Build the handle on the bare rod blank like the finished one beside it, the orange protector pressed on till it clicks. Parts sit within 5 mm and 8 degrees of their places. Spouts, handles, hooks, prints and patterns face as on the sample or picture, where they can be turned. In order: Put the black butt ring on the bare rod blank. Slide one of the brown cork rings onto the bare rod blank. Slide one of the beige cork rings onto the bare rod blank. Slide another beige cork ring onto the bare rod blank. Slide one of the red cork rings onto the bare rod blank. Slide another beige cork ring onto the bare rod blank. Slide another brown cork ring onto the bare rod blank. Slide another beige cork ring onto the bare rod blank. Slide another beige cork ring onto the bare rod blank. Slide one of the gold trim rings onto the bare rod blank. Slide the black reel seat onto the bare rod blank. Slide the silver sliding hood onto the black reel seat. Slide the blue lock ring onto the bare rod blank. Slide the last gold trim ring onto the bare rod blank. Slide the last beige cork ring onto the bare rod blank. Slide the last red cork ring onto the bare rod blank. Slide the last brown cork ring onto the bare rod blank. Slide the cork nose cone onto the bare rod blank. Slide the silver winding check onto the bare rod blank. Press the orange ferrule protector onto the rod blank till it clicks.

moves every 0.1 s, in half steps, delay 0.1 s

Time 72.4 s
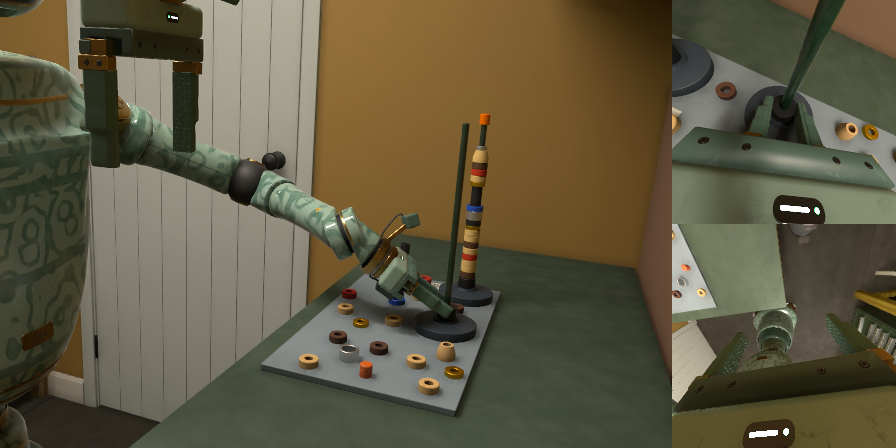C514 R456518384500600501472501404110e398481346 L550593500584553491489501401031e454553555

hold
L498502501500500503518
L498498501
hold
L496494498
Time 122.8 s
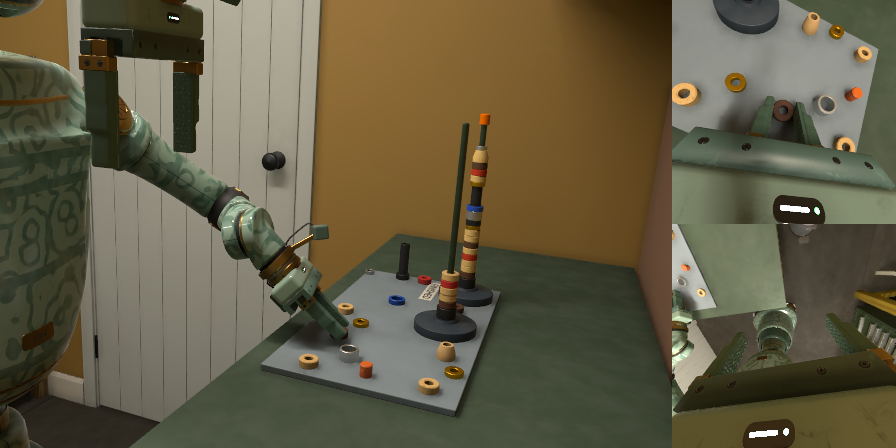C514 R456518385500600501472501404110e398481346 L506597482573568492489500401028e445568555

L527412514
L534402518
L538400520
L539398522
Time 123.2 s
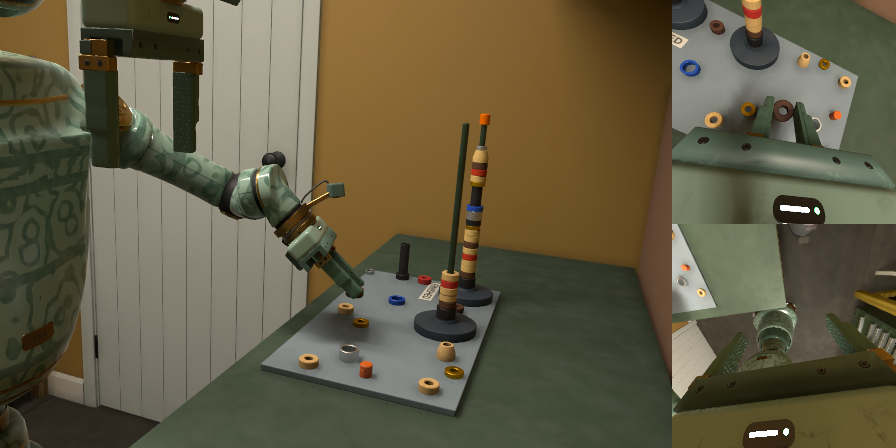C514 R456518385500600501472501404110e398481346 L512579485573568492489500401028e449561556

L538400520
L539400522
L539402522
L541400523500498497500
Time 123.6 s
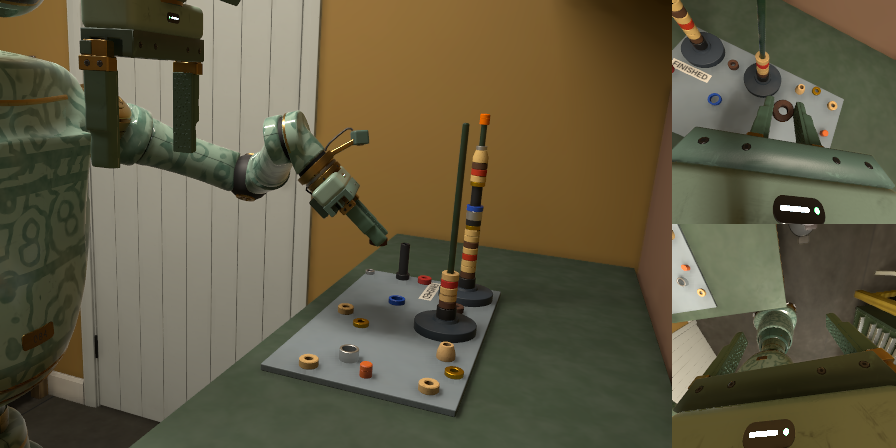C514 R456518385500600501472501404110e398481346 L520558490573568492489500401028e455551556

L542400522
L541400520
L541400520
L542400522
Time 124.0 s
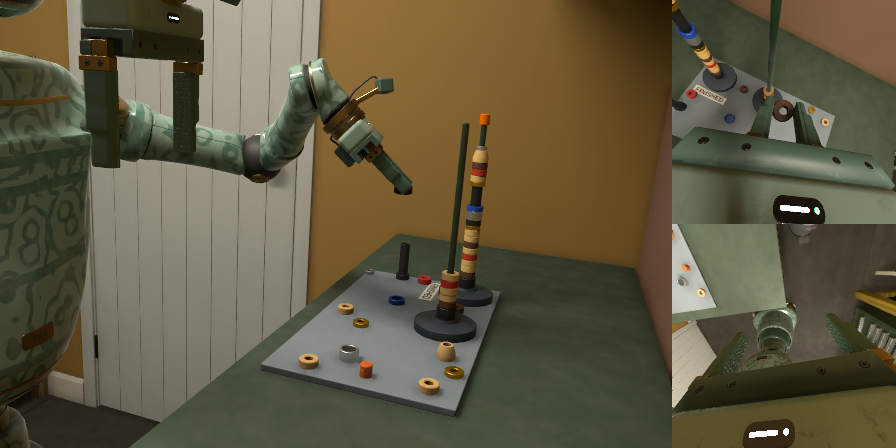C514 R456518385500600500472501404110e398481346 L528538494573567493490501400028e460541553

L542400522
L541404520
L537408519
L530424514
